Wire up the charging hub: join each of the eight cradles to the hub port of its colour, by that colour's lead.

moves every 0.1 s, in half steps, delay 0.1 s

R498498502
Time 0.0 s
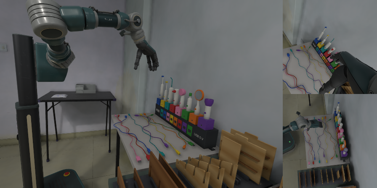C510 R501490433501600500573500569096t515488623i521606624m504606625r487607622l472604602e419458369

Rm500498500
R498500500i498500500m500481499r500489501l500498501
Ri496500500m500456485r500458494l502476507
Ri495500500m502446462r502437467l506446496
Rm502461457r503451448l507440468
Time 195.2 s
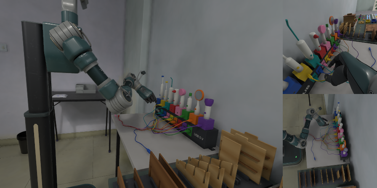C510 R519544481553570547560509420012t515527624i515567625m507542573r490540566l478539560e473532399

R429514512501464496500m500501501e490510457
R431516515503462497500m500501501e490508457
R431516515502462499500e491504460
R431516515502462501500e493500462
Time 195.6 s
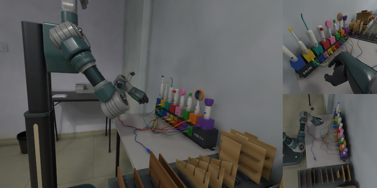C510 R506546484541569560578508438012t515527624i515567625m506543574r490540566l478539560e471533392

R433516515501462502500e494498463
R433516515503462505500e498498466
R433516515502462507500e499496468
R435516514500464506500e502494473
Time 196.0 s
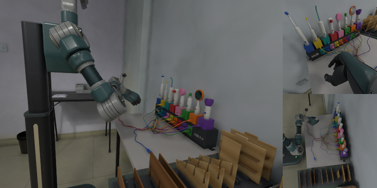C510 R489550488519568571593511465013t515527624i515567625m506543574r490540566l478539560e470533383

R435516516498464508500e504492480
R435516516498464508500e507490483
R437516516497462510500
R437518516497462510500
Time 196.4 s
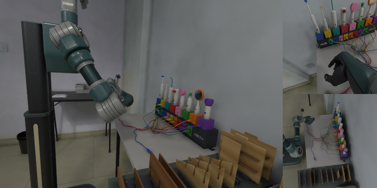C510 R474554491495569572598516491013t515527624i515567625m506543574r490540566l478539560e471531380

R438522517495464509500
R440528518493464508500
R448536520493464508500e519488508
R456546516491466508500e522486511
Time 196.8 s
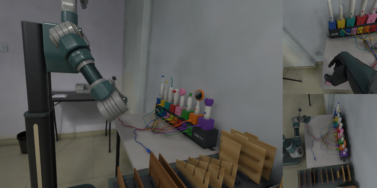C510 R460559495472571564596522518013t515527624i515567625m506543574r490540566l478539560e473530381

R471548512491468508500
R484546510494474507500
R494538507497484503500
R497528503
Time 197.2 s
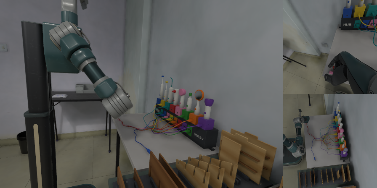C510 R454570497455572553589528536013t515527624i515567625m506543574r490540566l478539560e476528382

R498514501
hold
R500500500
hold
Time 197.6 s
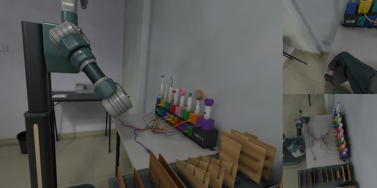C510 R454572497455572552588528537013t515527624i515567625m506543574r490540566l478539560e475528382

hold
R498500501
R498506501
R498518501498502499500
R498522501
R498518501
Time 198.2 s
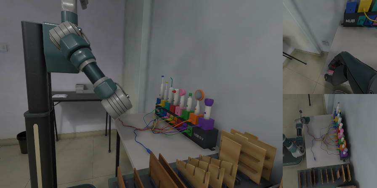C510 R455574497455573552589529537013t515527624i515567625m506543574r490540566l478539560e475529382

R505512504e503498503
R520504510e512490508
R529500513e516488509
R533500514501502498500e514488510
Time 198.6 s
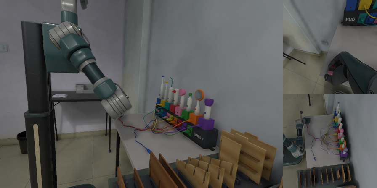C510 R458577498455573552589529536012t515527624i515566625m506543574r490540566l478539560e476528384

R520496508501502496500
R502486501503502490500
R486484490505502485500
R479488485508504480500
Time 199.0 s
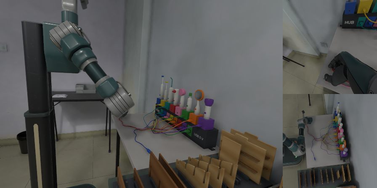C510 R461575499460574554590524536012t515527624i515566625m506543574r490540566l478539560e475528383

R477494485509504476500
R477496485510504474500
R479498485509504476500
R483500488508504481500e477514485
